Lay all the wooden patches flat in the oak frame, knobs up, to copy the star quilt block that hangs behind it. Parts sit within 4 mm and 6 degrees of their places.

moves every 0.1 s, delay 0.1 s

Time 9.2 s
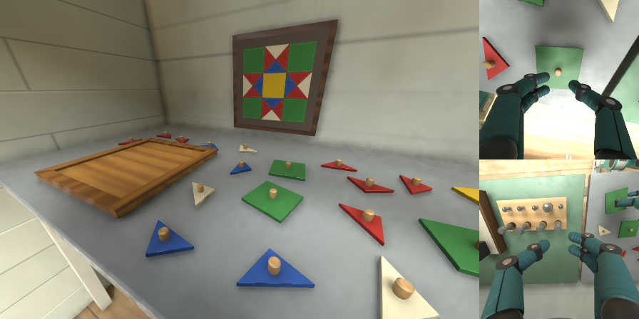C524 R652477230500600500410500544028t500477645i512522647m488522647e621439165 L590537243499600500597501476029t500524646i512478647m488478647e522468273

hold
L501510504t500495500i500505500m500505500
L502520507
L501521505t500495500i500505500m500505500
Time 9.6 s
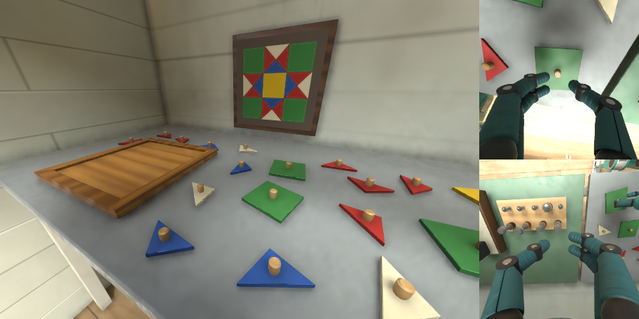C524 R652477230500600500410500544028t500477645i512522647m488522647e621439165 L590540244500600500597500476025t500521646i512480647m488480647e521471272

L500515502t500495500i500505500m500505500
L500508500t500495500i500505500m500505500
Lt500495500i500505500m500505500
Lt500495500i500505500m500505500
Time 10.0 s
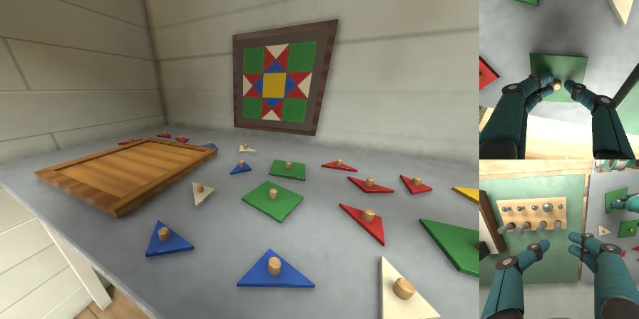C524 R652477230500600500410500544028t500477645i512522647m488522647e621439165 L590545245500600500597500476012t500515646i512485647m488485647e521473272

L500500500t500495500i500505500m500505500
Lt500495500i500505500m500506500
Lt500500499i500505500m500500499
Lt500501499i500506500m500500499
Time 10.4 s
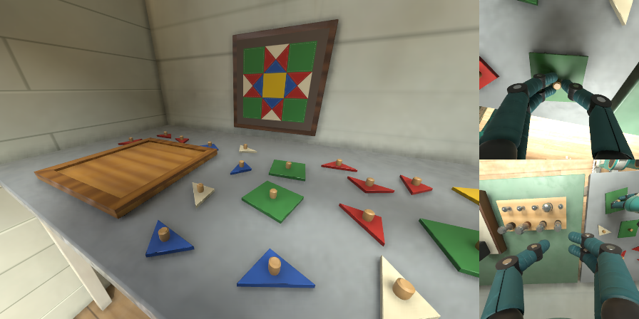C524 R652477230500600500410500544028t500477645i512522647m488522647e621439165 L590545245500600500597500476005t500511646i512491647m488489648e521473272

L500499500t500495498i500502499m500505498
L500490500t500493498
L499480501
L490472506500501500500t500495499
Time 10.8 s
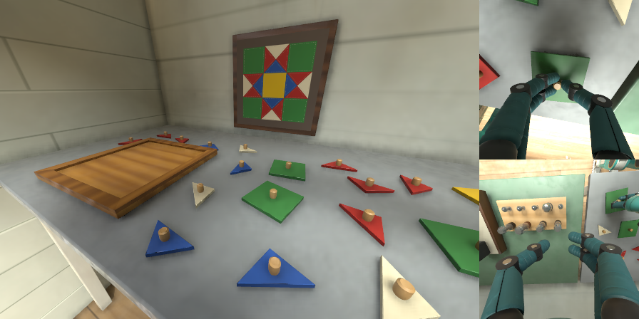C524 R652477230500600500410500544028t500477645i512522647m488522647e621439165 L590542245500600500597500476003t500511646i512492647m488489647e521470273

L478469511i500502499
L464476520500501500500
L453488526500502500500
L445496529
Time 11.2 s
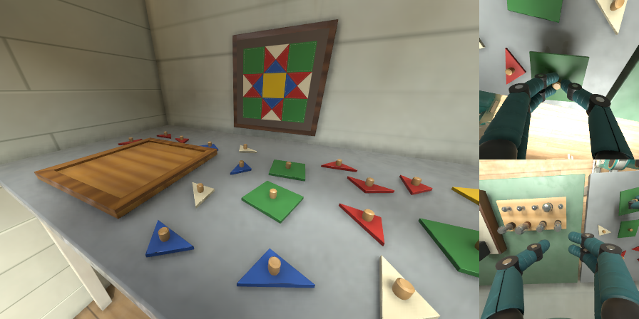C524 R652477230500600500410500544028t500477645i512522647m488522647e621439165 L579531252501600500597500474003t500510646i512492647m488488647e512463292

L442499530499502501500
L441501531
L440501532500502502500
L441501532500502501500
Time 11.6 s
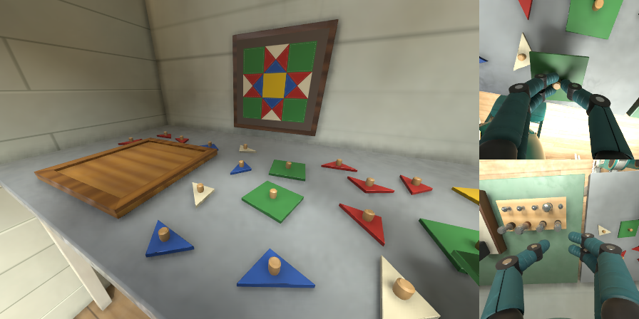C524 R652477230500600500410500544028t500477645i512522647m488522647e621439165 L554531265501600500596499472003t500510646i512492647m488488647e492461313

L441501531500502501500
L440501531
L441501531500502501500
L440501531e433493516
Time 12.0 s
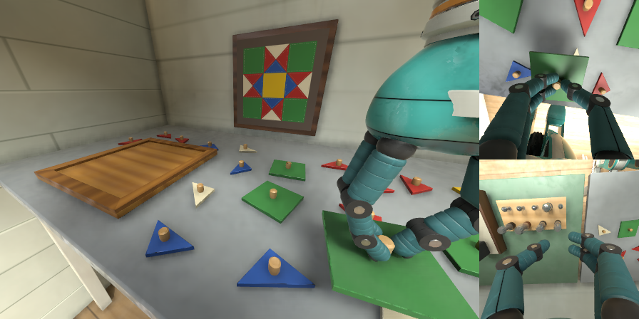C524 R652477230500600500410500544028t500477645i512522647m488522647e621439165 L529531278501600500595499469003t500510646i512492647m488488647e465459325

L441501531499502501500e431491509
L442500531500502501500
L442500530500502501500
L442500531
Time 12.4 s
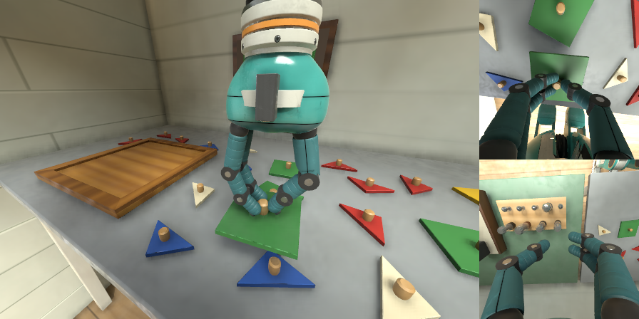C524 R652477230500600500410500544028t500477645i512522647m488522647e621439165 L503531292501600500594499466003t500510646i512492647m488488647e433456326

L442500531500501501500
L443500530500502501500e432487472
L442500531500502501500e436484465
L442500531500502501500
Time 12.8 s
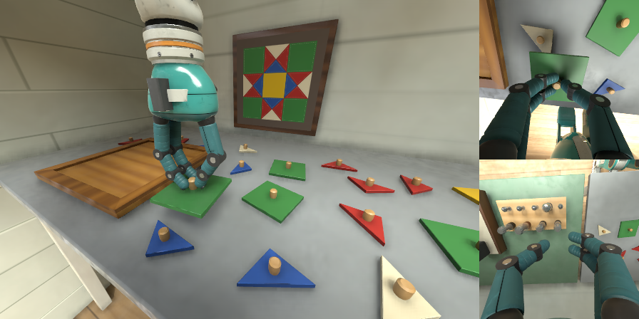C524 R652477230500600500410500544028t500477645i512522647m488522647e621439165 L478531306501600500593499464003t500510646i512492647m488488647e402451314

L441500531
L444501530500502501500
L449502528
L456506524501502500500
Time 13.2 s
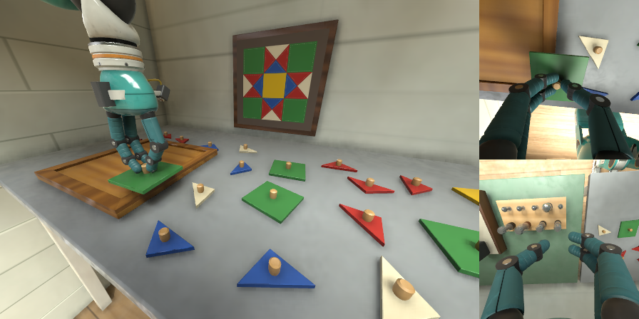C524 R652477230500600500410500544028t500477645i512522647m488522647e621439165 L453531319500600499592500462003t500510646i512492647m488488647e384446297

L466510518501502500500
L480507510
L493503504
hold
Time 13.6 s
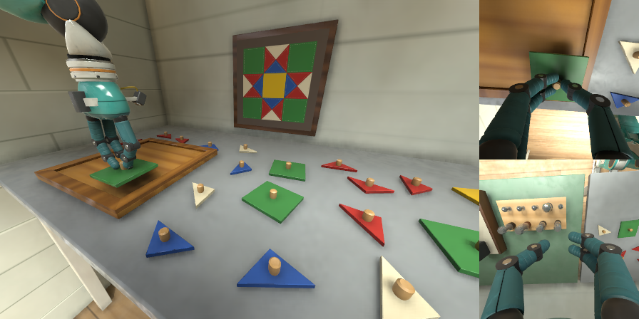C524 R652477230500600500410500544028t500477645i512522647m488522647e621439165 L441535325500600500592500460003t500510646i512492647m488488647e381445292

hold
L501507501
L501514502500499500500
L501516501
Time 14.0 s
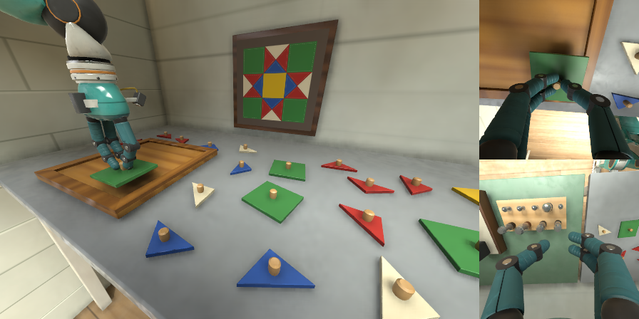C524 R652477230500600500410500544028t500477645i512522647m488522647e621439165 L441537326500600500592500460003t500510646i512492647m488488647e382446293

L501513500500499500500
L501508498
L501505496
L501502496
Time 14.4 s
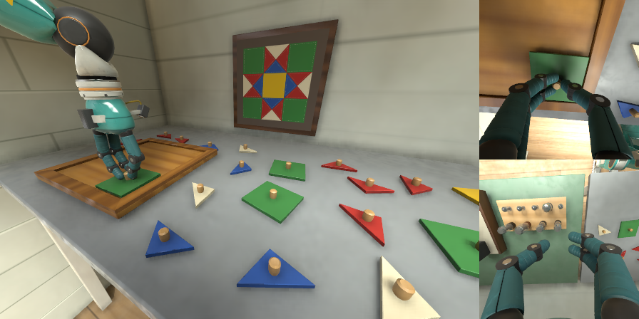C524 R652477230500600500410500544028t500477645i512522647m488522647e621439165 L441542325500600500592500461003t500510646i512492647m488488647e382447295

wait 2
Lt500497499m500504499
L501499500t500499500i500501500m500501500
Lt500501500i500499500m500499500
Lt500502500i500498500m500498500
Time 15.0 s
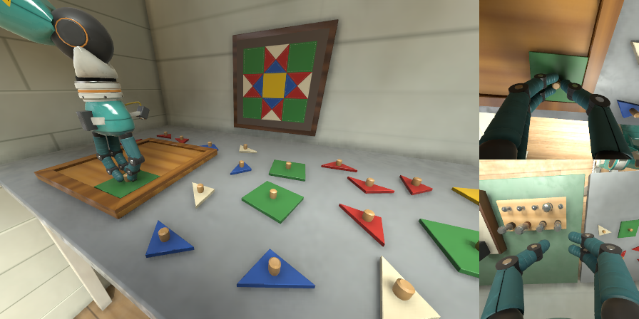C524 R652477230500600500410500544028t500477645i512522647m488522647e621439165 L442542325500600500592500461004t500511646i512491647m488487648e382447295

L500499500t500504500i500496500m500497500
L500496500t500505500i500495500m500496500
L500487500t500511499i500487499m500489499
L502480500t500510499i500489499m500492499
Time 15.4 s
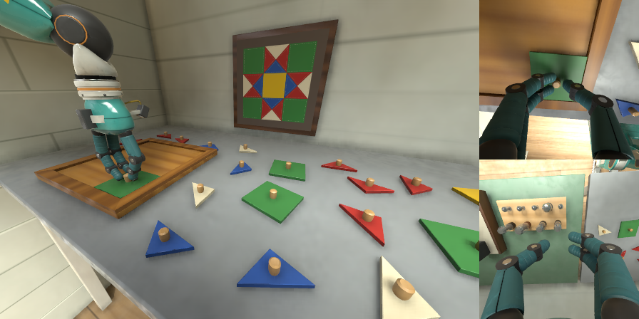C524 R652477230500600500410500544028t500477645i512522647m488522647e621439165 L442539325500600500592500461016t500517646i512484647m488482647e382447294

L515482497500503500500i500493499
L531488495500506500500i500498500m500499500
L544495494500506500500e525507530
L550498493500506500500e531509535
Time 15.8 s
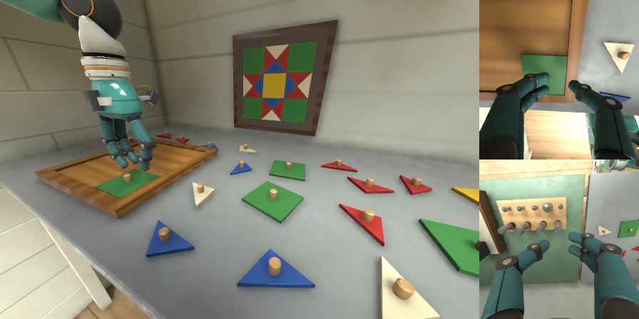C524 R652477230500600500410500544028t500477645i512522647m488522647e621439165 L454534323500600500590500455029t500524645i512478646m488477647e387448300

L554499492500507500500e537511537
L556500491499507500500e544513537
L556500492500507500500e549512534
L556500492500507500500e550509529
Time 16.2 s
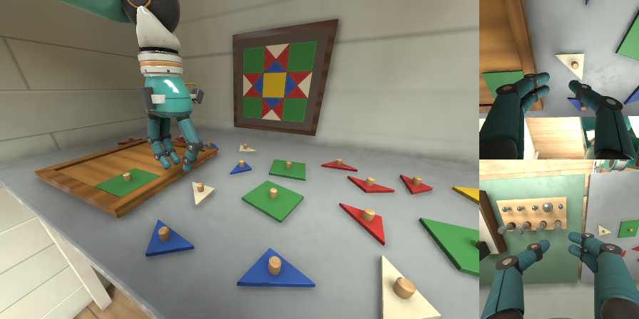C524 R652477230500600500410500544028t500477645i512522647m488522647e621439165 L477533319500600500584500446029t500524645i512478646m488477647e406452316

L558500492500506499500
L556501492500506499500
L553503491500507500500
L551502492500507500500
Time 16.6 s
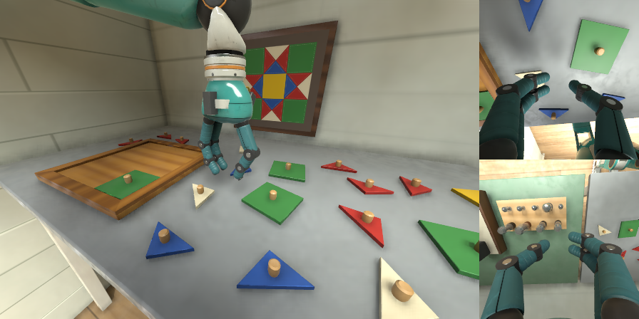C524 R652478230500600500410500544028t500477645i512522647m488522647e621439165 L502534315500600500578500438029t500524645i512478646m488477647e430458325

L542506494500507499500e543506506
L533508495501506499500
L519506497
L507501499500501500500
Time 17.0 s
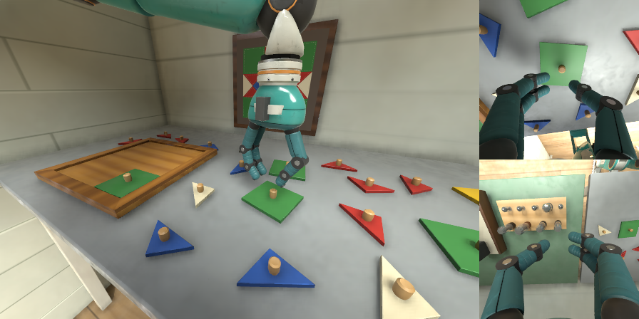C524 R652477230500600500410500544028t500477645i512522647m488522647e621439165 L517536313500600500573500432029t500524645i512478646m488477647e444460327

hold
L499500500
hold
hold
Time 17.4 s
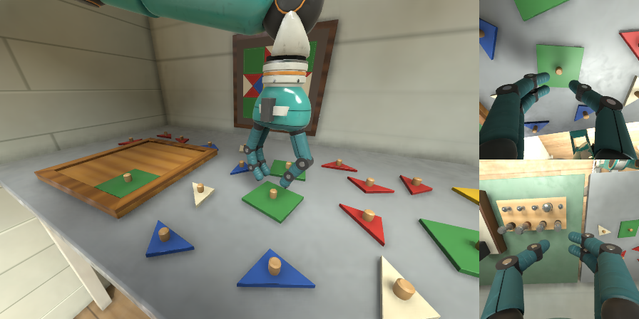C524 R652477230500600500410500544028t500477645i512522647m488522647e621439165 L517536313500600500573500432029t500524645i512478646m488477647e445460327

L504511503t500495500i500504500m500506499
L507522505
L505523503t500495500i500504500m500505500
L501516501t500495500i500504500m500504500
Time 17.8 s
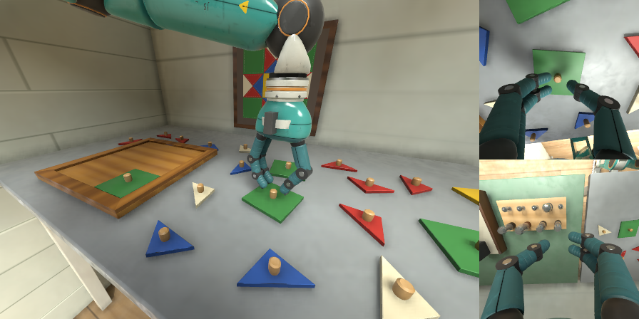C524 R652477230500600500410500544028t500477645i512522647m488522647e621439165 L519543314499600500573500432020t500519645i512481646m488483646e447464327

L500509500t500495500i500504500m500504500
Lt500495500i500504500m500505500
Lt500495500i500504500m500505500
Lt500495500i500504500m500505500
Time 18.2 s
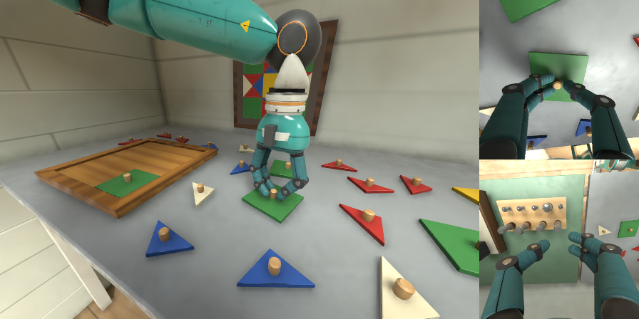C524 R652477230500600500410500544028t500477645i512522647m488522647e621439165 L519546314500600500573500432010t500513645i512486646m488488647e447466327

Lt500495500i500504500m500505500
Lt500501500i500504500m500501500
Lt500501500i500502500
L500498500t500496498m500503498
L500490500t500494498m500503499
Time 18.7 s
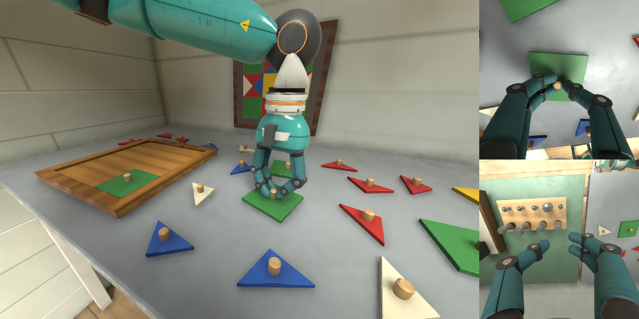C524 R652477230500600500410500544028t500477645i512522647m488522647e621439165 L519545314500600500573500432006t500513646i512489647m488490647e447465327

L498481501
L490472503500499500500t500496499i500501499
L478469505500497500500t500497499i500502499
L463476509500495500500
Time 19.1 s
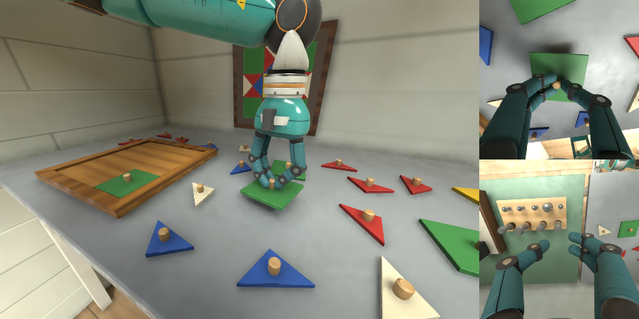C524 R652477230500600500410500544028t500477645i512522647m488522647e621439165 L515536315500600500574500433004t500510645i512488647m488489647e441459327

L450487512500495500500
L442495514499496500500e442488487
L440498515500496500500e441489482
L439499515500495500500e442488476
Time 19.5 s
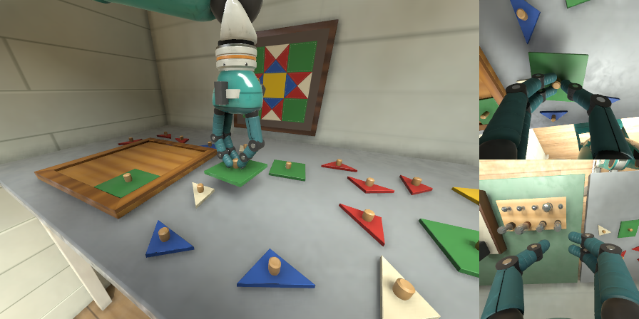C524 R652477230500600500410500544028t500477645i512522647m488522647e621439165 L493531321500600500578500438004t500510645i512488647m488490647e417454322

L439500515500495501500
L439500515500496501500
L439502514499496501500
L439499515500495500500
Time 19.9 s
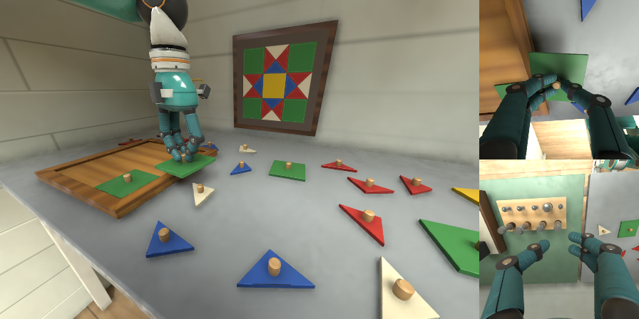C524 R652477230500600500410500544028t500477645i512522647m488522647e621439165 L467531328500600500583500444004t500510645i512488647m488490647e394450308

L439499516500495500500
L438500516500496501500
L439500515500496501500
L439500515500495500500
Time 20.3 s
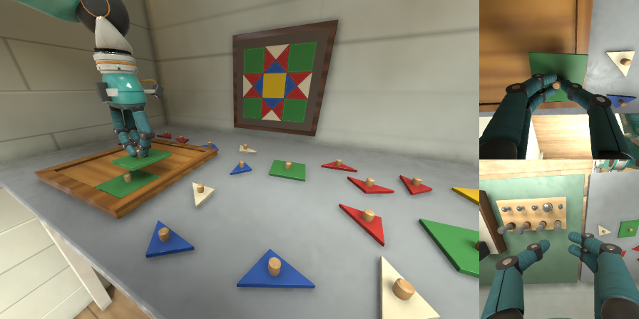C524 R652477230500600500410500544028t500477645i512522647m488522647e621439165 L440531335500600500586500449004t500510645i512488647m488490647e381445292

L440500515500495500500
L441501515500496501500
L447502514501496501500
L454506511500496500500e495500490
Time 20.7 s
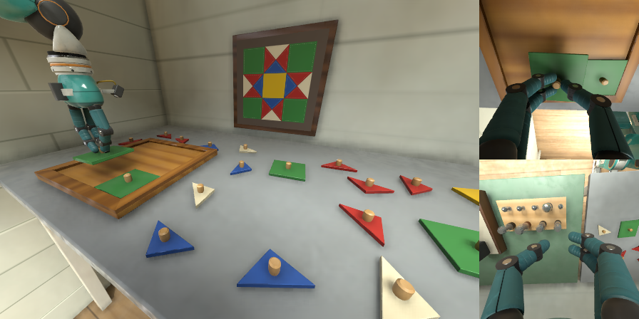C524 R652477230500600500410500544028t500477645i512522647m488522647e621439165 L414531341500600500590500455004t500510645i512488647m488490647e376441283

L463510509500496500500e497503496
L479507506
hold
hold
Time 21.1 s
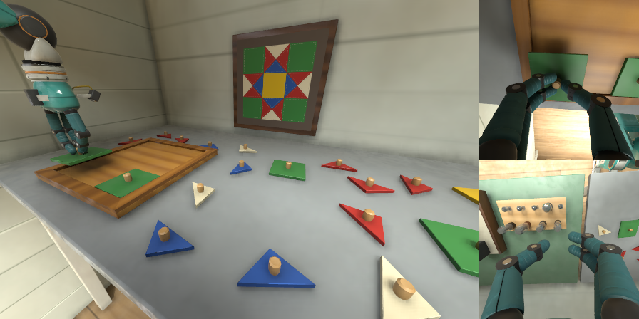C524 R652477230500600500410500544028t500477645i512522647m488522647e621439165 L401534344500600500591499459004t500510645i512488647m488490647e376442282

L501500500
L501502500
L501509500500501500500
L501516499500502500500
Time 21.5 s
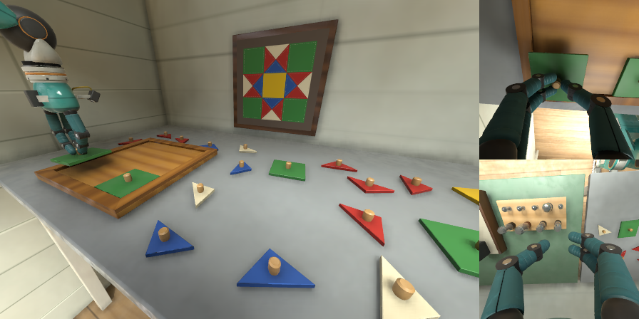C524 R652477230500600500410500544028t500477645i512522647m488522647e621439165 L401535344500600500591500459004t500510645i512488647m488490647e376442282

L500517499500502500500
L499513499
L498508499
L497505499t500498499i500503498
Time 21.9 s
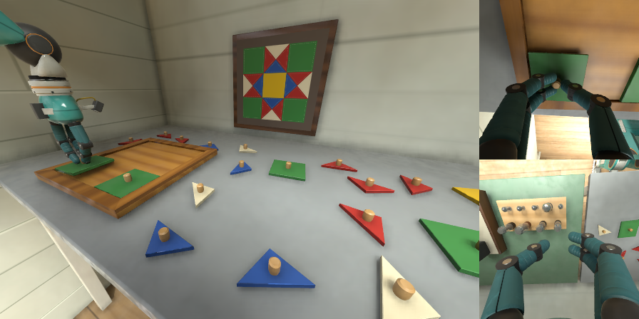C524 R652477230500600500410500544028t500477645i512522647m488522647e621439165 L401542344500600500590500457004t500510645i512488647m488490647e377443284

L497502499
hold
hold
hold
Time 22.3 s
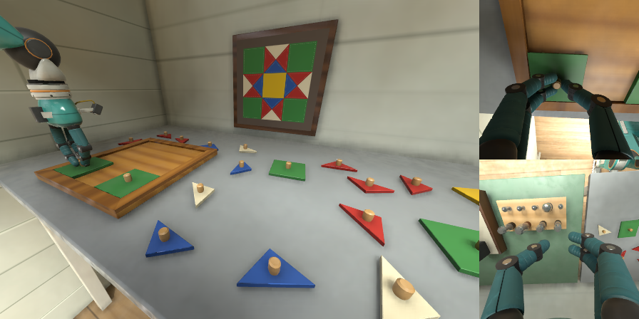C524 R652477230500600500410500544028t500477645i512522647m488522647e621439165 L400542344500600500590500457006t500512646i512488646m488490647e377443284

Lt500498500i500501500m500501500
Lt500501500i500501500m500501500
L500499500t500502500i500498500m500498500
Lt500503500i500497500m500497500
Lt500504500i500496500m500495500
L500497500t500508500i500492500m500491500
L500487500t500509500i500491501m500490500
L503479499500499500500t500507500i500494501
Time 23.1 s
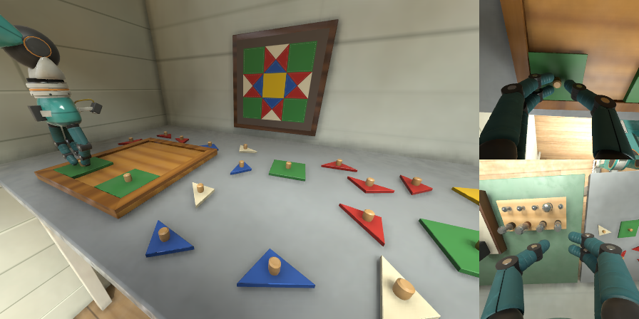C524 R652477230500600500410500544028t500477645i512522647m488522647e621439165 L400540344500600500590500457021t500520646i512481646m488481647e376443283

L517480495500494500500
L534487490500488500500i500499500
L547494486500486500500
L555498483500486500500
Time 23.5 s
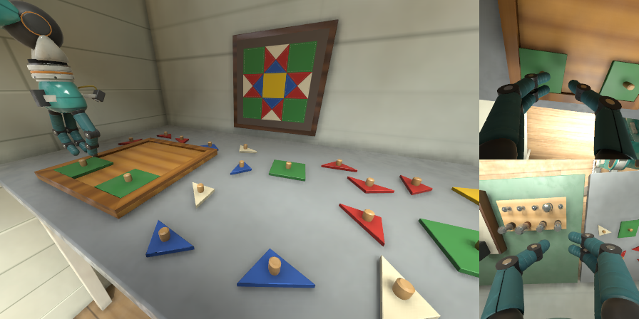C524 R652477230500600500410500544028t500477645i512522647m488522647e621439165 L413533340500600500596500471028t500523646i512478647m488477647e376442283

L559500481500485500500
L561500480500485500500
L562500480499485499500
L562501481499485499500
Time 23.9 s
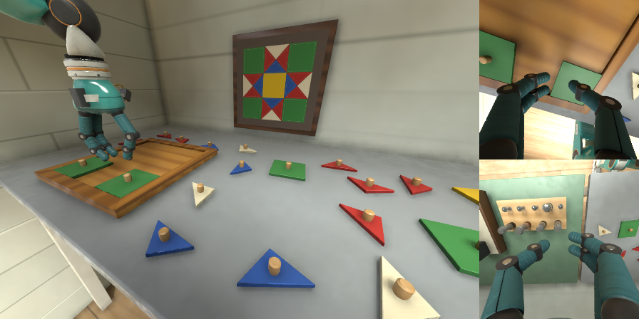C524 R652477230500600500410500544028t500477645i512522647m488522647e621439165 L440533331500600500600500492029t500523646i512478647m488477647e381445293

L562501481500485500500e530511538
L562500481500485500500
L559500482500485499500
L554503482500485499500
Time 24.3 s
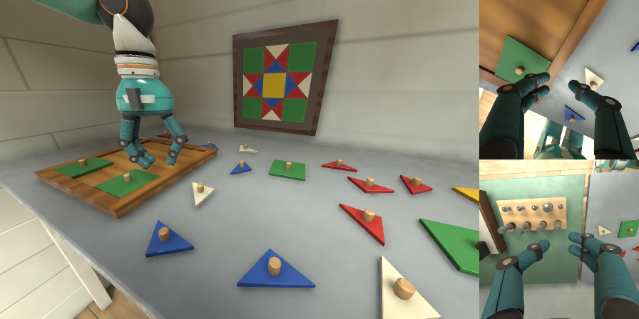C524 R652477230500600500410500544028t500477645i512522647m488522647e621439165 L466533323500600500599500514029t500523646i512478647m488477647e396451309

L547506485500485499500
L537509489500486500500
L521507494500491500500
L507502498
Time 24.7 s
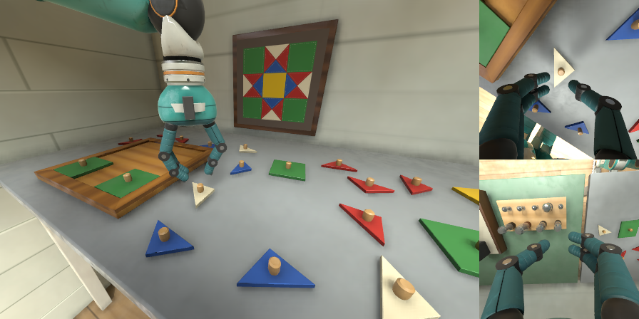C524 R652477230500600500410500544028t500477645i512522647m488522647e621439165 L482536318499600500595500532029t500523646i512478647m488477647e410456319

hold
hold
L498512505t500495500i500505500m500505500e499502500
L497523509t500494500m500506500e503507502
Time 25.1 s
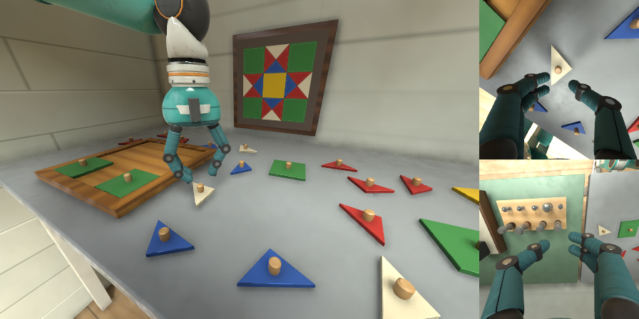C524 R652477230500600500410500544028t500477645i512522647m488522647e621439165 L482538318500600500595500533027t500522646i512479647m488478647e410457319

L498523507t500494500i500505500m500506500
L499517502t500494500i500505500m500506500
L500507501t500494500i500505500m500506500
L500503500t500494500i500505500m500506500
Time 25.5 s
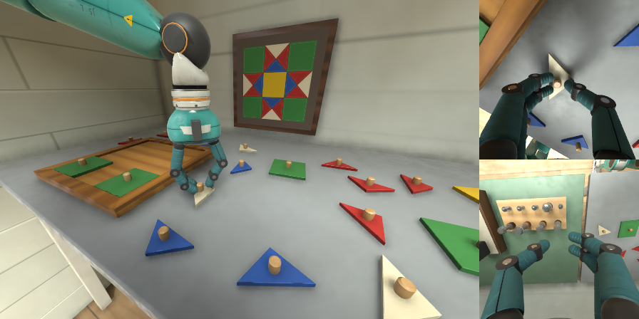C524 R652476230500600500410500544028t500477645i512522647m488522647e621439165 L481545320500600500595500532012t500514646i512485647m488486647e411459320

Lt500494500i500506500m500506500
Lt500494500i500506500m500506500
Lt500498499i500501499m500502499
Lt500496498i500503498m500503498
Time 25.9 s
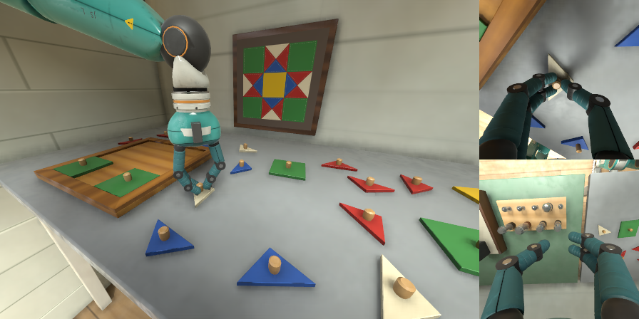C524 R652477230500600500410500544028t500477645i512522647m488522647e621439165 L482545320500600500595500532004t500511647i512489648m488490648e411459320

hold
L500498500
L500490500
L498481500500498500500
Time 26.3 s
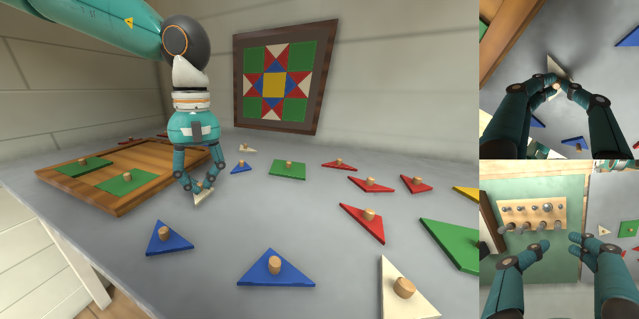C524 R652477230500600500410500544028t500477645i512522647m488522647e621439165 L482544320500600500595500532004t500510646i512489647m488490647e411459320

L489473501500492500500
L478469503500486500500
L463475505500483500500
L452486506499482500500
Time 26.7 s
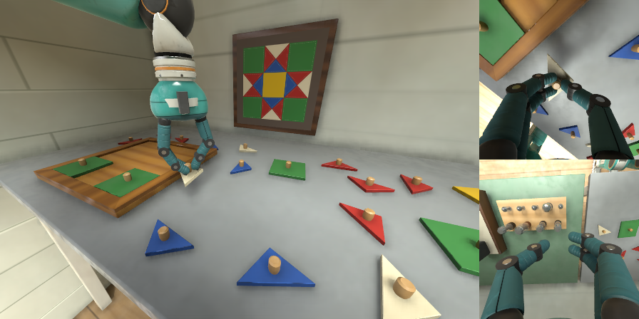C524 R652477230500600500410500544028t500477645i512522647m488522647e621439165 L472532322500600501587500549004t500510646i512489647m488490647e400452313

L443494507499482500500
L440498508500482500500
L438500508500482500500
L439500508500483500500
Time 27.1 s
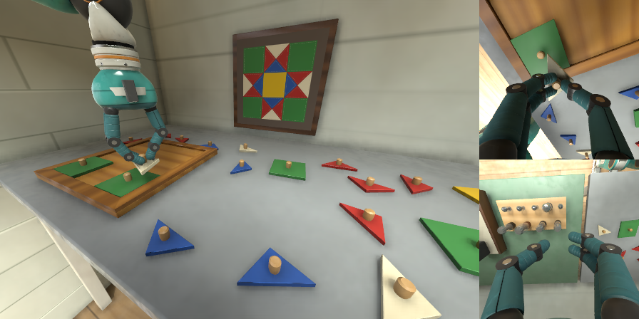C524 R652477230500600500410500544028t500477645i512522647m488522647e621439165 L446530325501600500571500571004t500510646i512489647m488490647e382445294

L442501508500483501500
L446503507500482501500
L453507506500482500500
L463510505500484500500
